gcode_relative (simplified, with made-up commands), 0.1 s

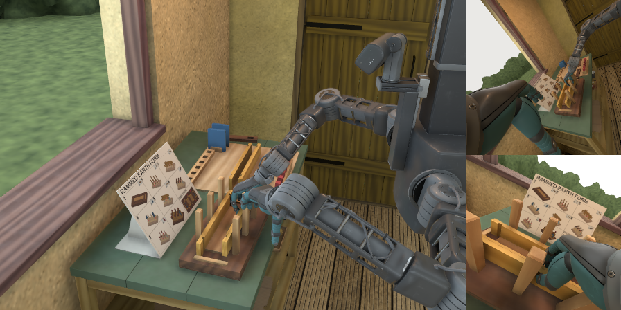R 568 -181 112, 4 18 -98, 98 -18 1, 10, tips 15 34 124, 23 59 125, 6 59 125, -10 42 56. L 469 328 433, 13 -23 -97, -48 84 -26, 96, tips 15 12 123, 21 -106 124, 4 -106 125, -13 -107 122. Base. Camera 438 1277 1104, 10 -88 -46, -99 -11 0

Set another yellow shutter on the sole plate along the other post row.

T1 G91 G1 X0.0 Y0.0 Z0.0 A0.0 B0.0 C0.0 S0.0
